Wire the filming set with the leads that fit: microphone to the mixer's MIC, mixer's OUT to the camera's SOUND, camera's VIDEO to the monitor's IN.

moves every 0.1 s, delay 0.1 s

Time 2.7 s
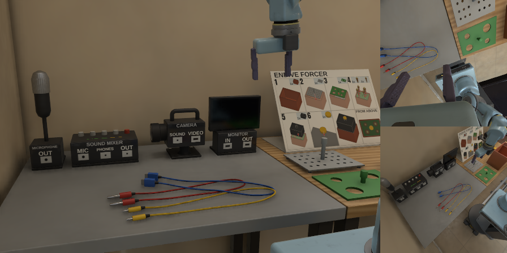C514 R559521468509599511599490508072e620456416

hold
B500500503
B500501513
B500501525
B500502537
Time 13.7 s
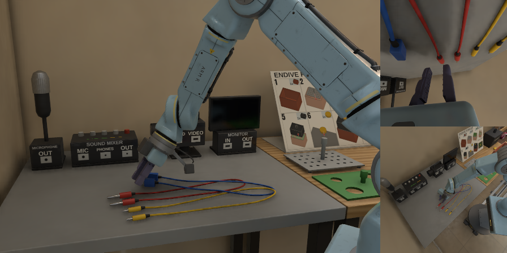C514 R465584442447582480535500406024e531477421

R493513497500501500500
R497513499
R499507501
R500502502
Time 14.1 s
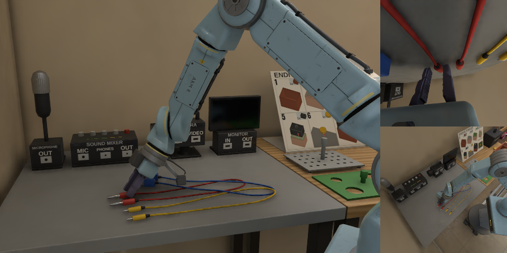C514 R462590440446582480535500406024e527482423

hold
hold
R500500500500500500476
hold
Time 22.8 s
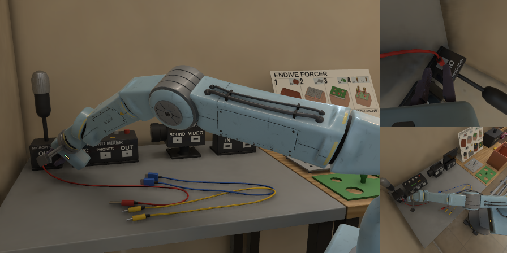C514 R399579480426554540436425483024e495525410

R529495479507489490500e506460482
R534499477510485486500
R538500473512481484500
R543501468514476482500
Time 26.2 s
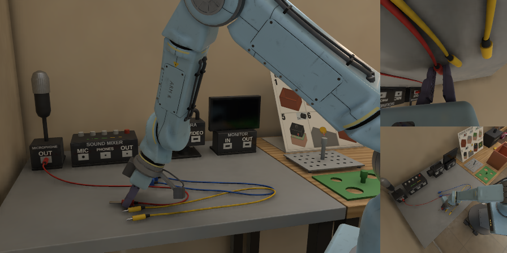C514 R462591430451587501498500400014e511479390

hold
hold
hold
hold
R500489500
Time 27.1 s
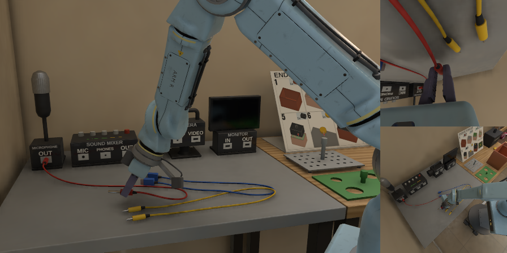C514 R460583432451587503491498400013e514475389

R475496539491534505500
R474500542490536507500
R474500542489537509500
R474500542489537511500e480528504
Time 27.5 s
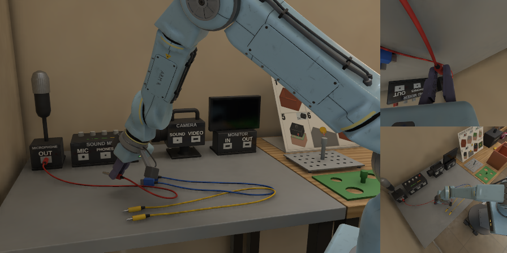C514 R450580449449585516447484417013e509482390

R474501542489536512500e480531505
R475500539490532512500
R478501537492527512500
R480504535494520509500
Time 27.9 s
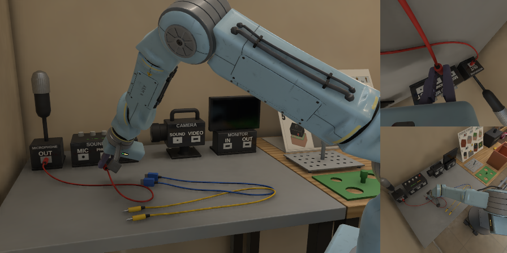C514 R439580467448580530418461459013e500495393

R482507532496513506500
R486508527498506504500
R490508520499502502500
R495504512
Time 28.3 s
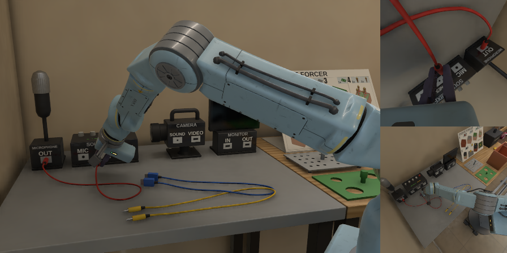C514 R431583480447576536415451479013e496507400

hold
hold
hold
hold
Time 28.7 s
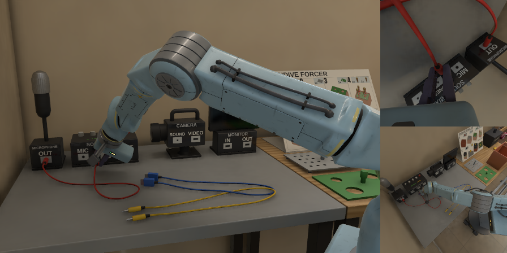C514 R430584483446576536416450480013e496510402

hold
R489500500
R479500500500500501500
R477501500
R481500502501501501500
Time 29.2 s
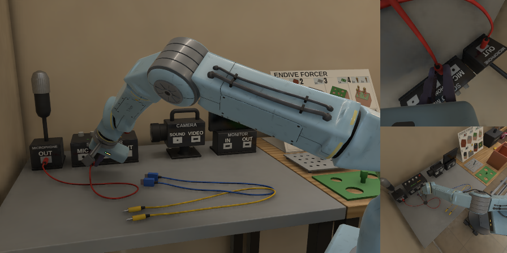C514 R425584483446576536416450480013e495514403

R487500504
R494500506500500501500
R498499507
R498500507
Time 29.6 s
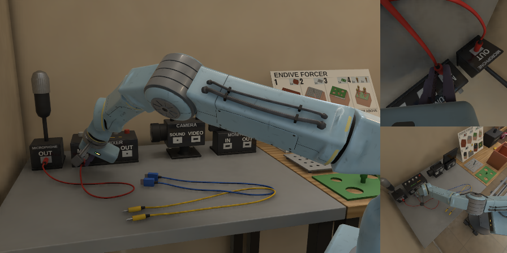C514 R420584485446575537416449480013e493519404

hold
hold
hold
R499500507
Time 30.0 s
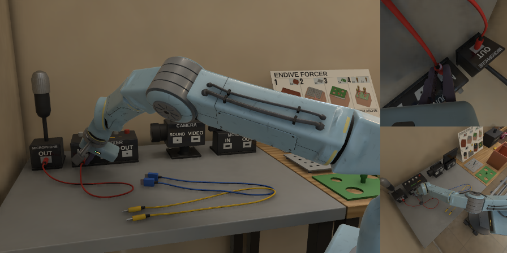C514 R419584487445575537416449480013e494521406

R498500513
R499501516
R500501517
R500501519
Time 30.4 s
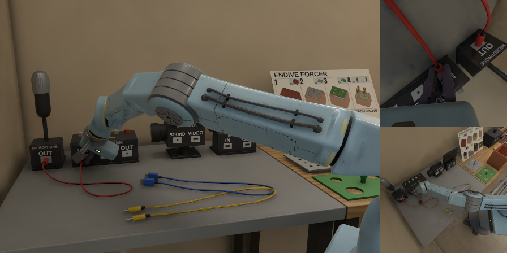C514 R418584490445575536416449480013e495524410

R500501522
R501501516
hold
hold
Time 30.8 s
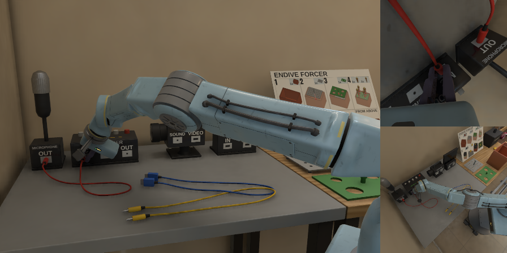C514 R417584493445576534417449480013e496528414

R501500506
R501500499
R501500498
R502500499
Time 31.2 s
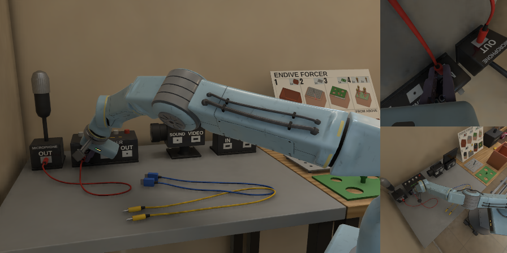C514 R417584493445575536417449480013e495526413

hold
hold
R501500499500501499511
R501499499
hold
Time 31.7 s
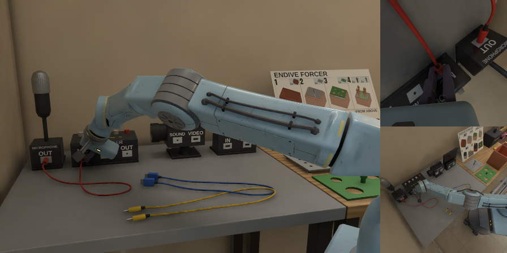C514 R417584493445575536416449480013e495526412

hold
R500500500
hold
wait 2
R505492496
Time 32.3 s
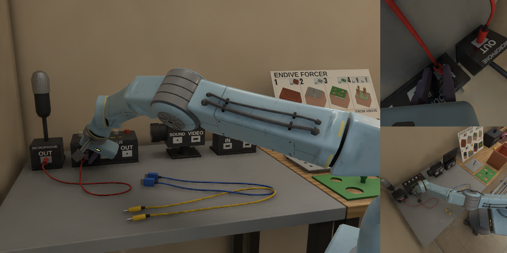C514 R418584492446576537416449480024e495526412

R511484491501499500497e498476484
R519479484502495498500
R525483478503490494500
R529490468506481489500e515449486
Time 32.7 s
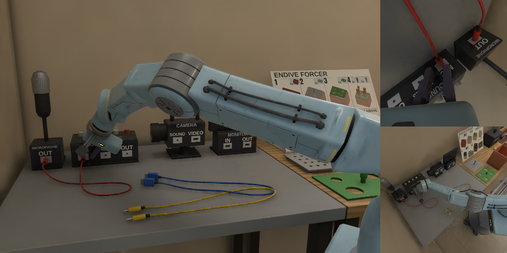C514 R422578488445576536416451477021e495517406

R531498459508471485500
R533501455509465484500
R534502453509463485500
R535502453508462487500
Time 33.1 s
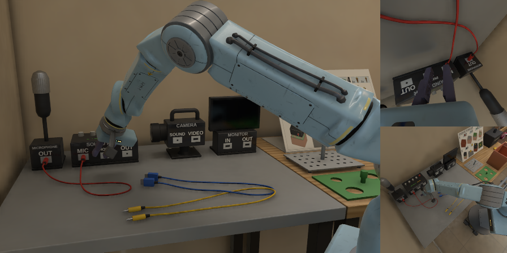C514 R436576472449583524425471441021e503495401

R535501453508461488500
R535501453507460490500e524469496
R535501453506460492500e524473497
R536501454506459494500e526474500
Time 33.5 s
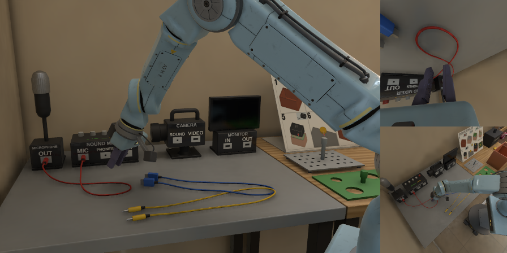C514 R451576451455589506468491406021e514479399

R535501454505459496500
R532502457504462498500
R528504462503467500500
R517510475501478500500
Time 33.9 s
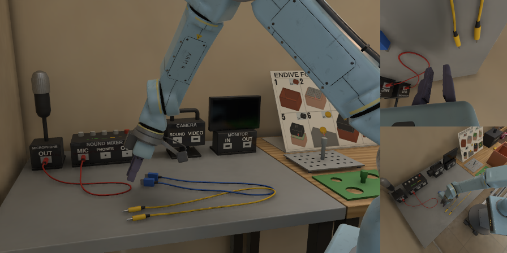C514 R466577431462592489526499403021e525469399

R506517487500489500500
R500514495
R500505499500499500500
R500500500
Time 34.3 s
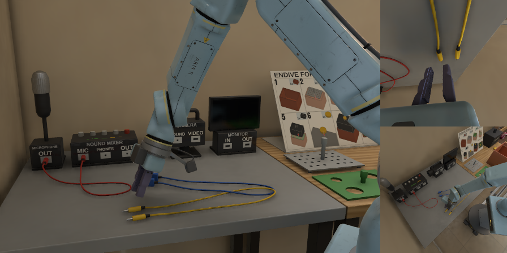C514 R470582424465592482546500411021e526469402

hold
hold
hold
R497507499500504500500
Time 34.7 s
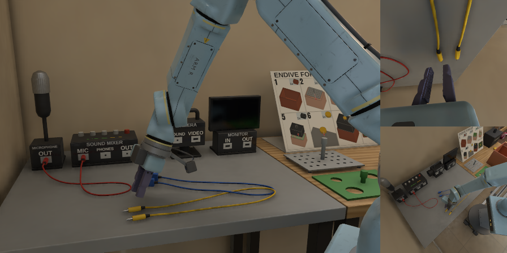C514 R470582424465592482546500411021e526470402

R494513497500507499500
R494515497500507499500
R495514498500505500500e491508501
R498513499
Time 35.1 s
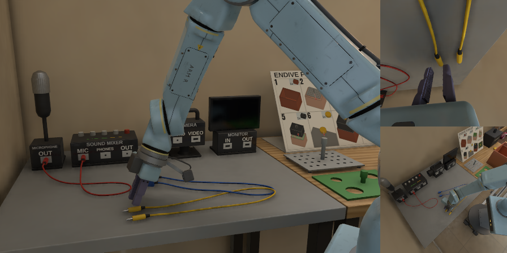C514 R468587423464592485538500408021e523472403

R499511500
R500506501
R499502501
hold
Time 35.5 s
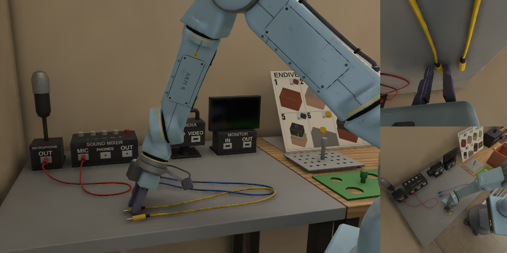C514 R468591423464592485538500407021e521475404

hold
R500500500500500500479
hold
hold
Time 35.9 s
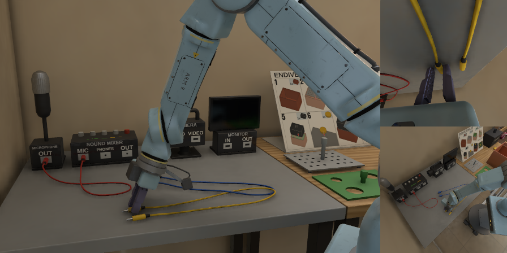C514 R467591423464592485538500407013e521475405

hold
hold
hold
hold
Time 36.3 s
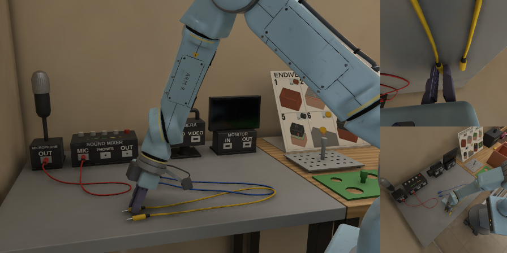C514 R467591423464592485538500407010e521475405

hold
R501488501500501500500
R502477503500502500500
R508473511499506499500
R514477523499512497500
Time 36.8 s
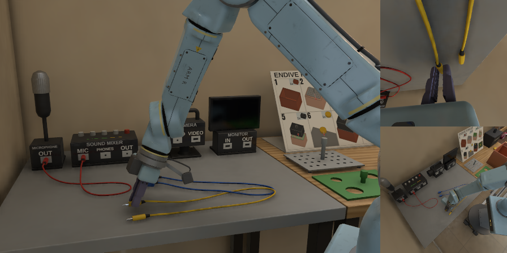C514 R468586423464592486536500407010e523472402

R522485536498520496500
R527495545498525496500e504499504
R530501551498528497500e501503509
R529501551498531498500e500505511
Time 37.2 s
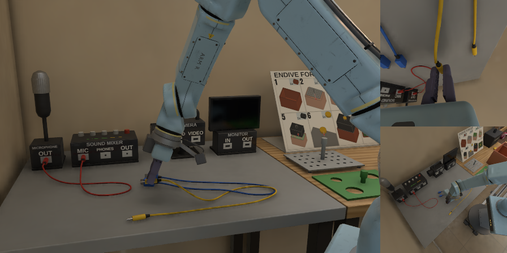C514 R477579438465594493509496400010e527468401

R523500553498535499500e495509510
R514500554498538500500
R503501551498539501500
R495501547498539503500
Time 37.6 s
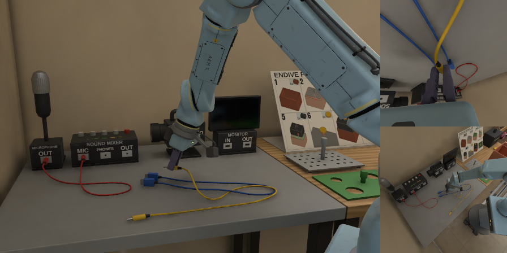C514 R487580461467594508457493410010e525472405

R488500545499540505500
R482500543499539506500
R470502536499533506500e466537495
R459504529500527506500e465542494
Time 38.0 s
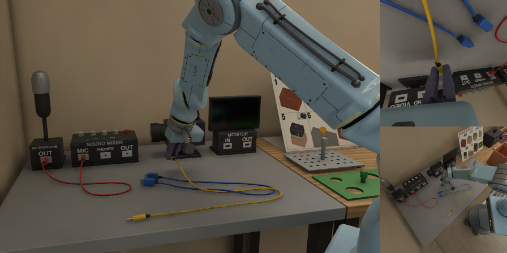C514 R483580482471593524415486450010e514483406

R457506520500518505500e472539497
R463508516500510503500
R471509513500504502500
R479508510
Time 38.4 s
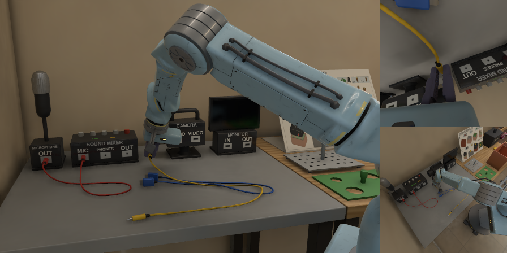C514 R466582492473591532405480477010e502500406

R489504506
hold
hold
hold
